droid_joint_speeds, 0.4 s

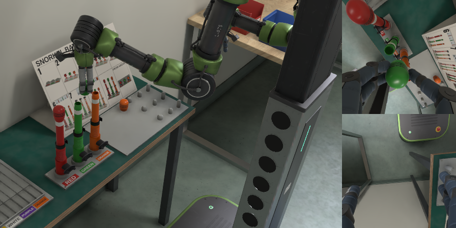R joints -7 -19 112 -40 -97 -87, 334 -260 947, 0 0 -100, 0 100 0, 126, tips 0 -75 146, 12 74 147, -12 74 147. L joints 36 1 115 38 -100 119, 435 397 1075, -1 0 -100, 79 -61 -1, 27, tips 0 21 145, 12 -22 146, -12 -23 146. Torso joints 815. Base. Camera -468 1309 1984, 42 -67 -62, -80 -60 10

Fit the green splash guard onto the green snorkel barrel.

[0.00, 0.00, 0.00, 0.00, 0.00, 0.00, 0.00, 0.000, 0.000, 0.000, 0.000, 0.000, 0.000, 0.000, 0.000, 0.000, 0.07, 0.03, -0.13, 0.01, 0.03, -0.12, 0.91, 0.000, 0.000, 0.000, 0.000, 0.000, 0.000, 0.000, 0.000, 0.000, 0.000, 0.000, 0.000, 0.000]
